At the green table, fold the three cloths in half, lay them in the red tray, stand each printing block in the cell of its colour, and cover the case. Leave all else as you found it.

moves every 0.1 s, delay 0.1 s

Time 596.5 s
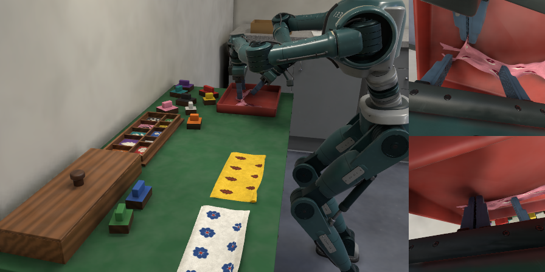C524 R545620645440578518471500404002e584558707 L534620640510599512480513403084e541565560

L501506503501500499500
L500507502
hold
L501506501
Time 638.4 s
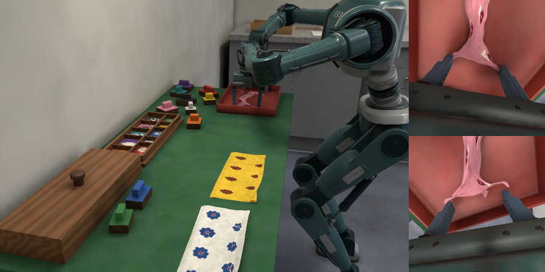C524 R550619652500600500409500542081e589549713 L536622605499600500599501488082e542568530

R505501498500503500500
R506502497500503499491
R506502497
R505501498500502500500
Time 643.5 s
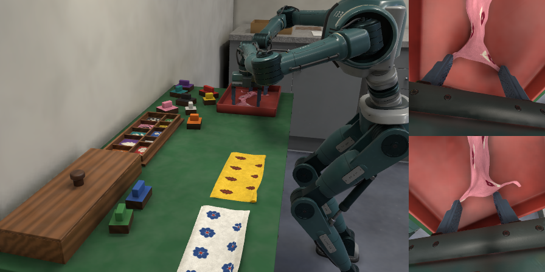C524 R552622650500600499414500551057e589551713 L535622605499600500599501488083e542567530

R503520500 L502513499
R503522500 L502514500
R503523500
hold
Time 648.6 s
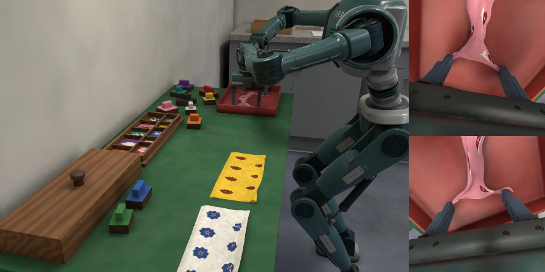C524 R549622650499600498411500546086e589552713 L535622605499600500599501489083e542568530

R502523505501497498506
R502523505501496498500
R503523505501496498505
R503523506501496498500
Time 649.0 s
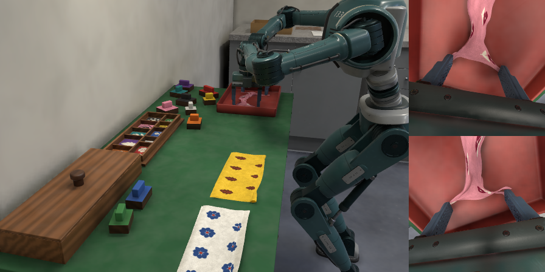C524 R549622651499600498409500542096e589552713 L535622605499600501599501489083e542568530

R502523507502496498506
R502523507502496498500
R502523507502496498505
R502523507502496498500
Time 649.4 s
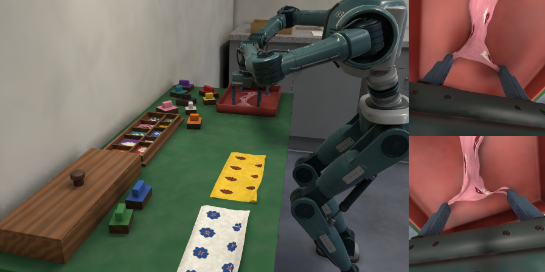C524 R548622651499600498408500539104e589551713 L535622605499600501599501489083e542568530

R502523507502496498500
hold
R502523507
hold
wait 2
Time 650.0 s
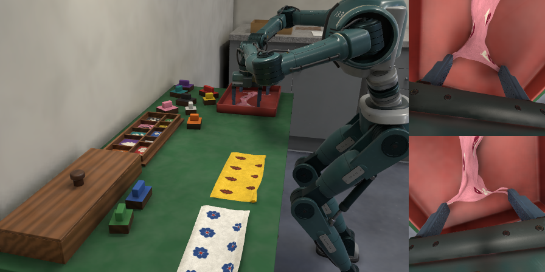C524 R548622651499600498407500537105e589551713 L535622605499600501599501489083e542568530

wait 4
L501516499
L501518499
L501520498
L501522498
hold
hold
L501522496498503498504
L501522494498504498503
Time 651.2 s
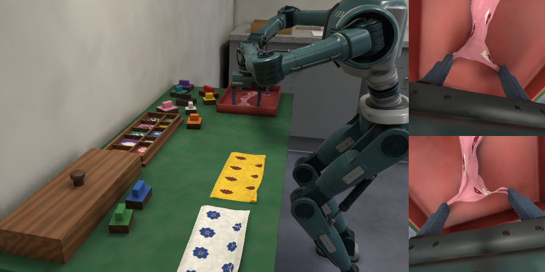C524 R548622652499600498407500537105e589551713 L535622605499600501599501490083e542568530

L500522493498504498500
L499522492498504498500
L499522490498504498500
R503523505502498499500 L499522489498504499504
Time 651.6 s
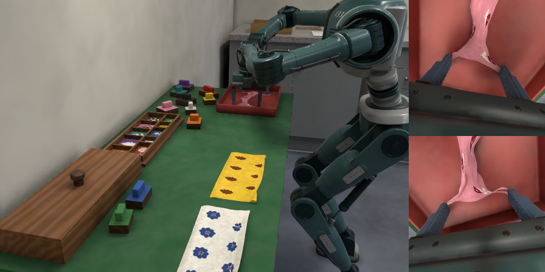C524 R548622652499600498407500537105e589551713 L535622605499600502599501486085e542568529

L498522488497503499500
L498522488497503499500
L498522487497503499500
L497522487497503499504
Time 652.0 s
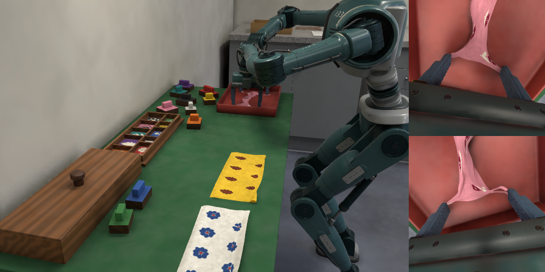C524 R548622652499600498407500537105e589551713 L535622603499600503598501481088e543568527

L497522487496502499500
L497522487496502499500
R503523506 L497522486
L497522486497501499500
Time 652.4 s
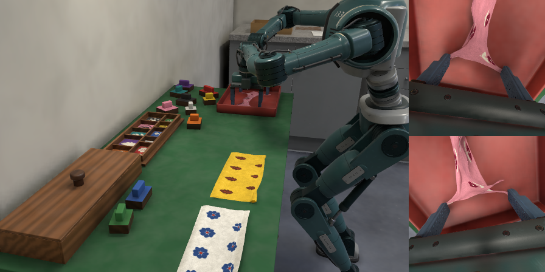C524 R548622652499600497407500537105e589551713 L535622601500600503597501477091e543567526

L498522488497501499500
L498522490496501499505
hold
hold
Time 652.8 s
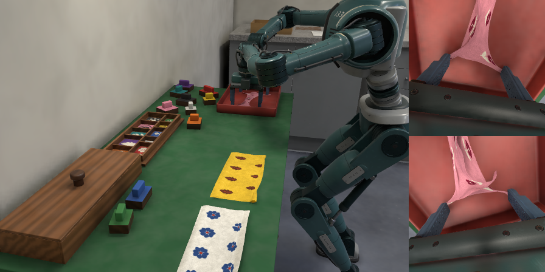C524 R548622651499600497407500536105e589552713 L535622600500600503597501475094e544567524

L499522492497499499497
hold
hold
hold
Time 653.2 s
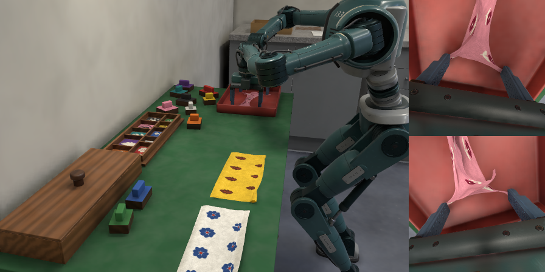C524 R548622651499600497407500536105e589552713 L535622600499600502597501475092e544567524

hold
hold
L499522493497500499505
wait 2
L499522493497500499497
hold
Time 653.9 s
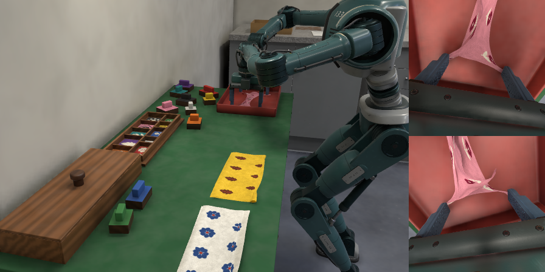C524 R548622651499600497407500536105e589552713 L535622600499600502597501475095e544567524

L499522493497500499490
R503523507503499499500
L499522495498500499509
hold
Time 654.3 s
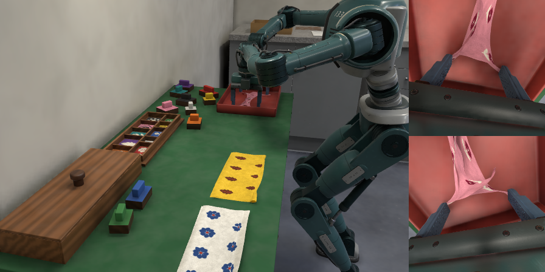C524 R548622651499600497407500536105e589552713 L534622599499600502597501475085e544567524

hold
hold
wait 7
R502518504
R501513502
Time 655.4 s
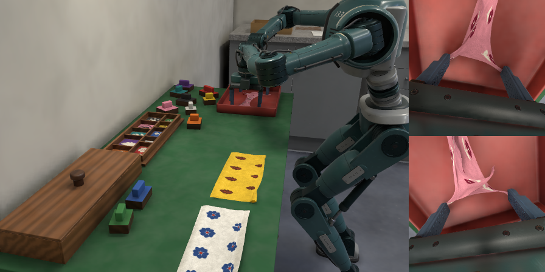C524 R548622651499600498407500536105e589551713 L534622599499600502597501475092e544567524

R500508501502500499500
R500502500
R500494501
R499487501501500500496
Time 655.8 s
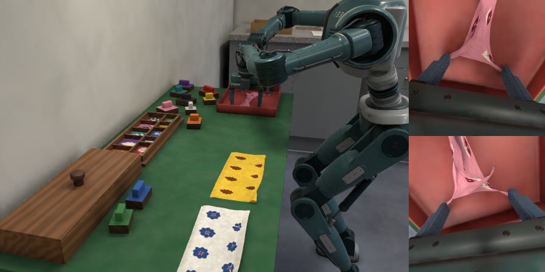C524 R549622651500600499407500537106e589551713 L534622599499600501597501475092e544567524

R498485500501503500500
R498489499500508500494 L501522495
R498492499500512499500
R498492500500515499495e500494501
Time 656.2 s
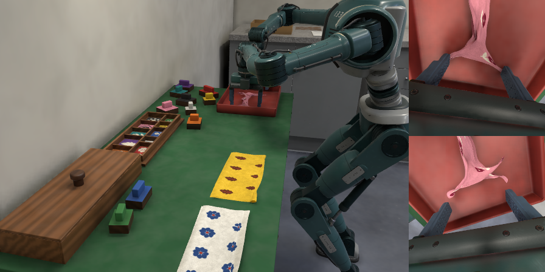C524 R549616651499600500409500541098e589549713 L534622599499600501597501475093e544567524

R498493499500516500500e500493500
R498495499500517500493
R498497499500518499500
R498497499500519499496
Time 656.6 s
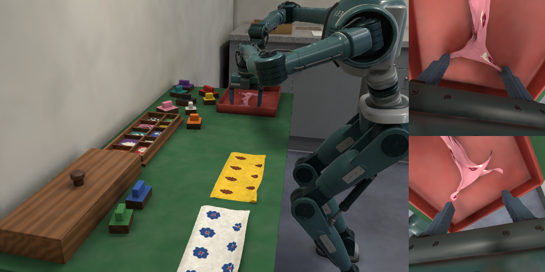C524 R548613651499600500423500564086e589546713 L534622599499600501597501475093e544567524

R498498498500520499500
R498499498500520500496
R498501499500520500500
R498501499500520499497
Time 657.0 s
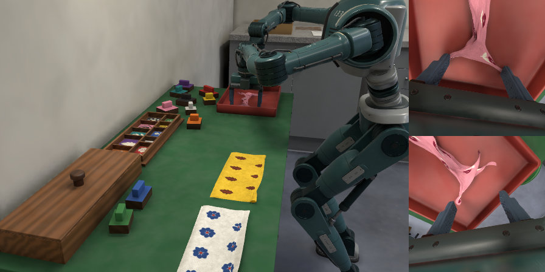C524 R548611651499600500444500583078e589546713 L534622599499600501597501475093e544567524

R498500499500520499500
R498500498500519500496
R498501498500518500500
R497501498500518499497
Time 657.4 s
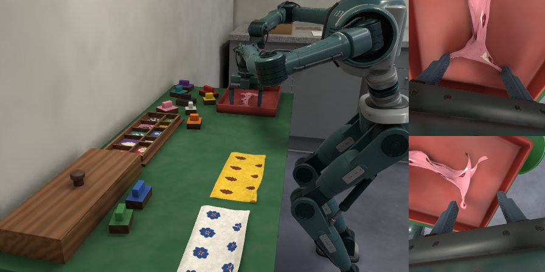C524 R548611650499600500470500596071e589546713 L534622599499600501597501475093e544567524

R497501499500518499500e499496499
R497501499500517500496
R497500498500516500500
R498501498500516499500
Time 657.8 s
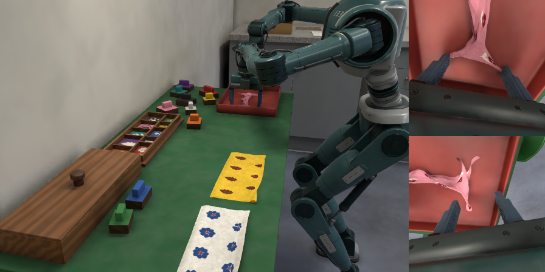C524 R548610650499600500496500600064e588545712 L534622599499600501597501475093e544567524

R498501499500516499500
R497501499500516499494
R497501498500516500500
R497502498500516500497
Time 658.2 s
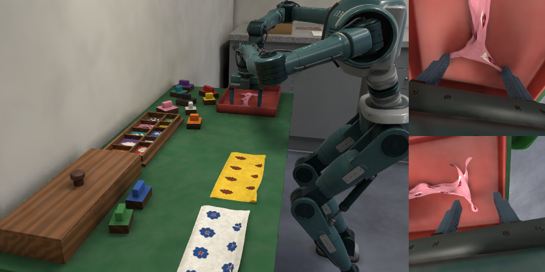C524 R547610649500600500519500598058e587545711 L534622599499600501597501475093e544567524

R498502498500516500500
R497501498500517499497
R497501497500517499500
R497501497500518499497
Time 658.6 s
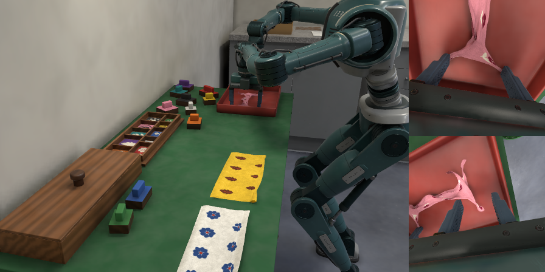C524 R547610648500600500542500591052e587546711 L534622599499600501597501475093e544567524

R498502497500518500500
R497502496500519500496
R497502496500519500500
R497502496500520499497
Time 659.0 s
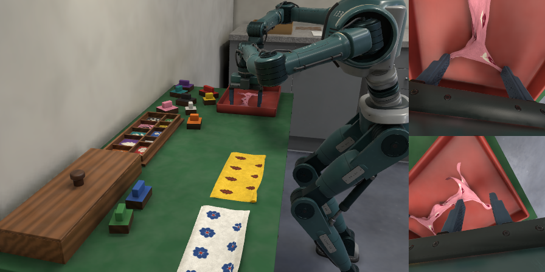C524 R546610647499600500562501578045e586546710 L534622599499600501597501475093e544567524

R497502495500520499500
R496502494500520499496e495498494
R496503494500519500500
R496503493500519500497
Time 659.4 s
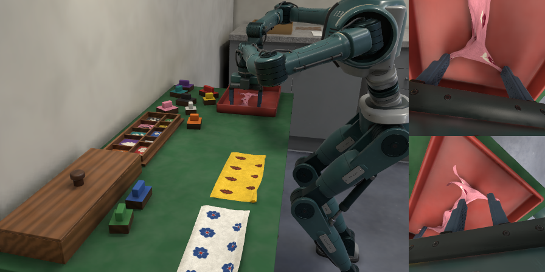C524 R546611644500600500584500554038e584546708 L534622599499600501597501475093e544567524

R496503493500519499500
R496503493500518499497
R496503492500517500500
R496503492500516500500
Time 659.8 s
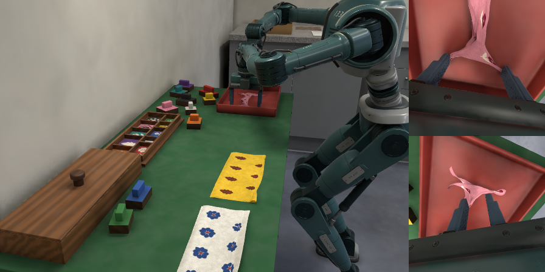C524 R545611642500600500595500532032e582547706 L534622599499600501597501475093e544567524

R496503492500515500500
R496504492500513499494
R495504490500512499500
R495505488500511500497
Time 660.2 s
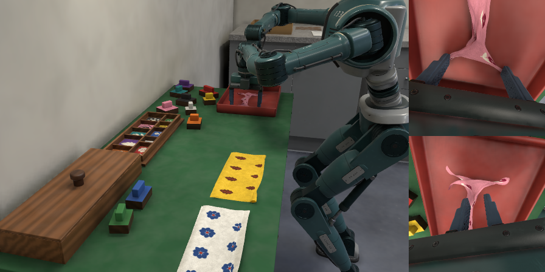C524 R544612638500600500599500511026e580547703 L534622599499600501597501475093e544567524

R494506487500510500500
R494506487500509499497
R494506487500509499500
R495505488500508500500
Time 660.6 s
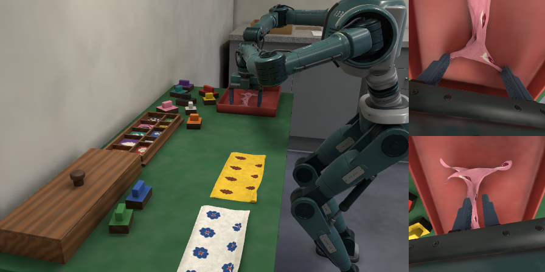C524 R542614633500600500600500495020e577549698 L534622599499600501597501475093e544567524

R497504493
hold
hold
hold
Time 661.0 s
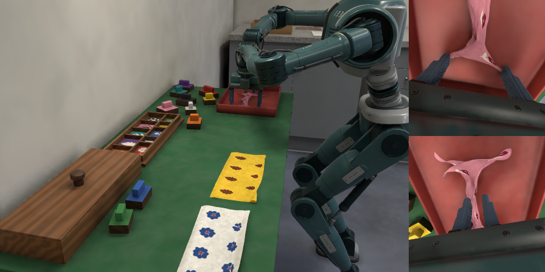C524 R541615630500600500599500488020e576550695 L534622599499600501597501475093e544567524

hold
hold
hold
hold
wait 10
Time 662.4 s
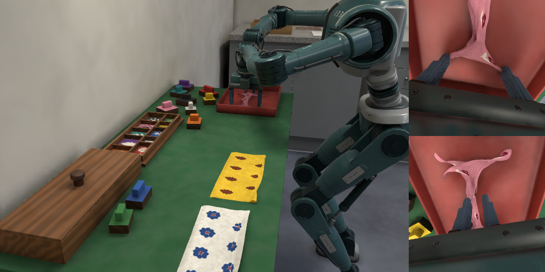C524 R541615630500600500599500488020e576550696 L534622599499600501597501475093e544567524

hold
hold
hold
hold
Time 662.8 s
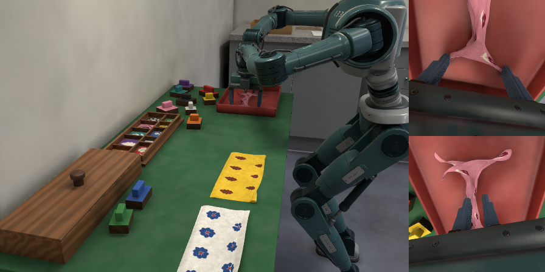C524 R541615630500600500599500488020e576550696 L534622599499600501597501475093e544567524

hold
hold
hold
hold
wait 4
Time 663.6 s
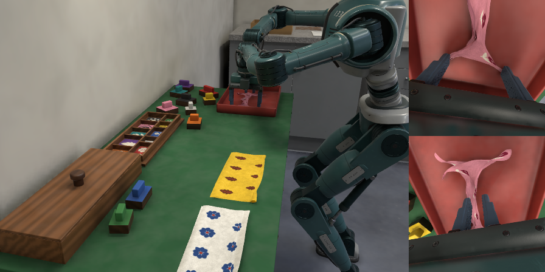C524 R541615630500600500599500488020e576550696 L534622599499600501597501475093e544567524

hold
hold
hold
hold
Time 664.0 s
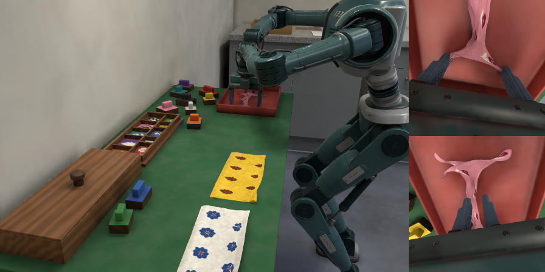C524 R541615630500600500599500488020e576550696 L534622599499600501597501475093e544567524

hold
hold
hold
hold
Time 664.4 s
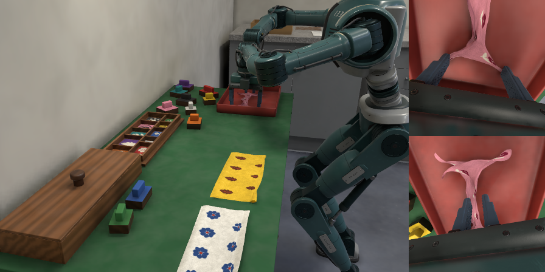C524 R541615630500600500599500488020e576550696 L534622599499600501597501475093e544567524

hold
hold
hold
hold
hold
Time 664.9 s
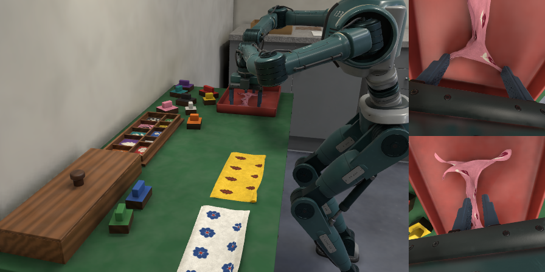C524 R541615630500600500599500488020e576550696 L534622599499600501597501475093e544567524

hold
hold
hold
hold
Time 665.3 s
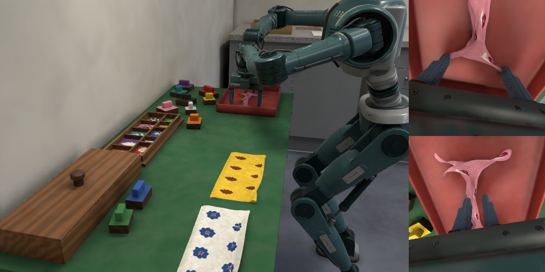C524 R541615630500600500599500488020e576550696 L534622599499600501597501475093e544567524

hold
R494504498500500500497
R491507496500500500490
R491509495500500499495
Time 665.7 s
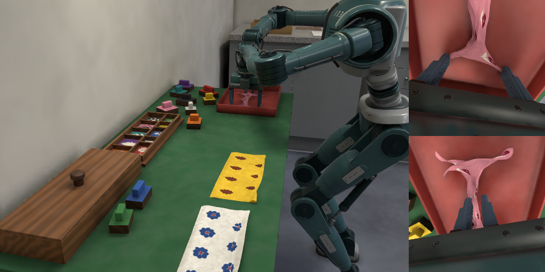C524 R541615630499600500599501488017e575550695 L534622599499600501597501475093e544567524

R492509495
R493510497
R495511499
R498511499
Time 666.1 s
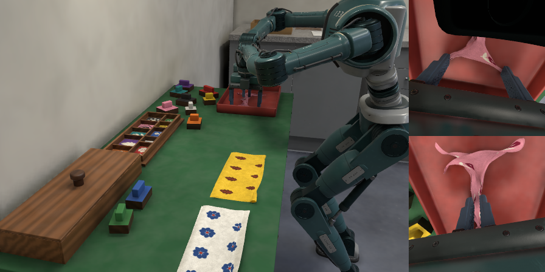C524 R538619628500600500599500488012e574552692 L534622599499600501597501475093e544567524

R499511499
hold
R498503501500500500497
R498503501500500500507
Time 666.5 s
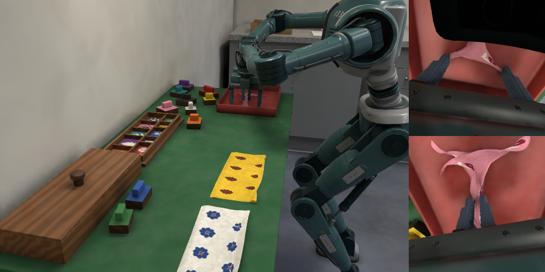C524 R538622628500600500599500488012e574554692 L534622599499600501597501475093e544567524

hold
hold
hold
hold
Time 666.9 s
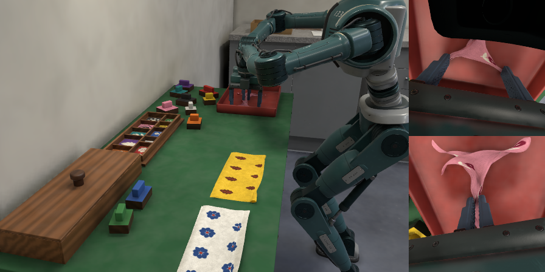C524 R537622628500600500599500488009e574554692 L534622599499600501597501475093e544567524

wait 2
R499506500
R499509500
R499512500
R499515500
R499518501
R499521501
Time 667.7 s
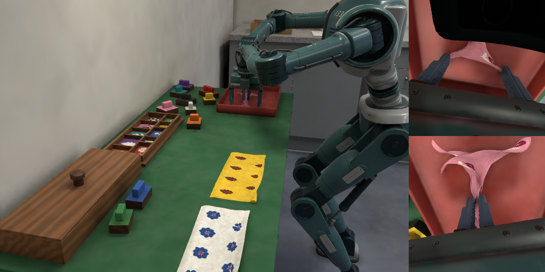C524 R537622628499600500599501488009e574554691 L534622599499600501597501475093e544567524

R499522501
hold
hold
hold
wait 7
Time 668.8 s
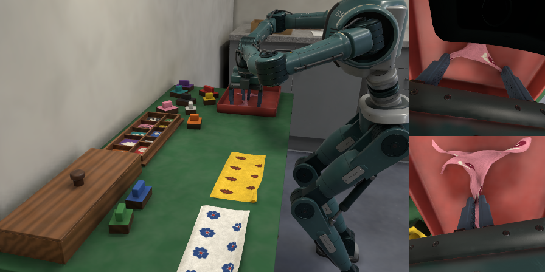C524 R537622628499600500599501489009e574554691 L534622598499600500597501475093e544567524

hold
hold
hold
hold
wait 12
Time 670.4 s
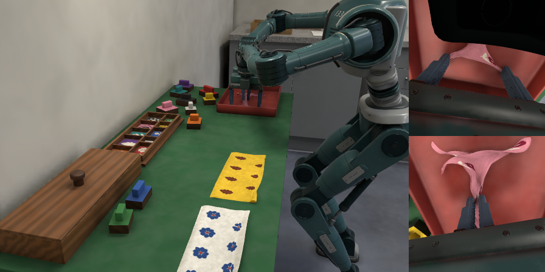C524 R537622627499600500599501489009e574554691 L534622598499600500597501475093e544567524

hold
hold
hold
hold
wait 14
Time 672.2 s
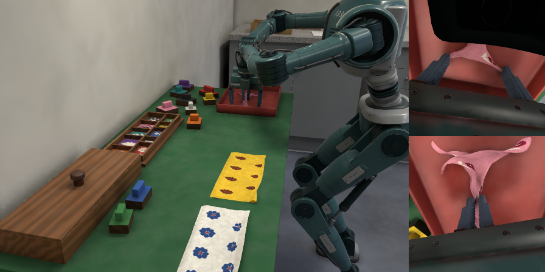C524 R537622627499600500599501489008e574554691 L534622598499600500597501476093e544567524

hold
hold
hold
hold
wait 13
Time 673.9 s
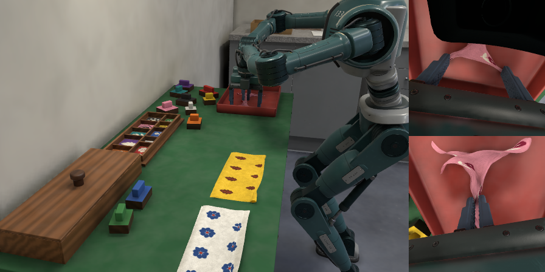C524 R537622627499600500599501489008e574554691 L534622598499600500597501476093e544567524

hold
hold
hold
hold
hold
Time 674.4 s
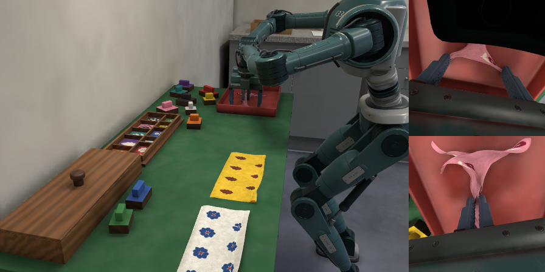C524 R537622627499600500599501489008e574554691 L534622598499600500597501476093e544567524

hold
hold
hold
hold
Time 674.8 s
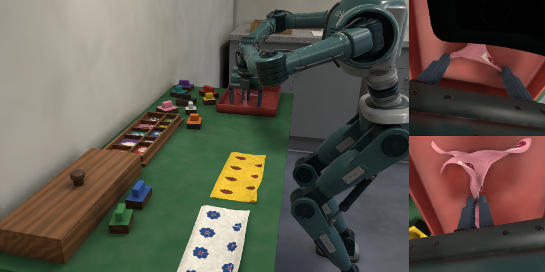C524 R537622627499600500599501489008e574554691 L534622598499600500597501476093e544567524

R500517502
R500513502
R500507502e501499502
R500501502e500496501
R500496502
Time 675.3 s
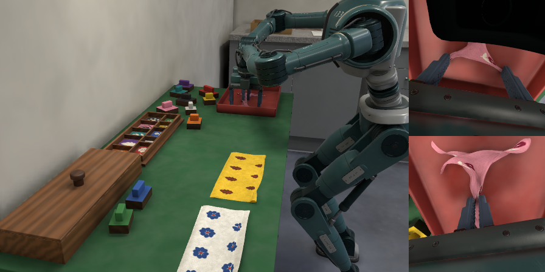C524 R537622627500600500599500489009e574553691 L534622598499600500597501476093e544567524

R499492501500501500497
R500493502
R501498503
R500502502500500499505
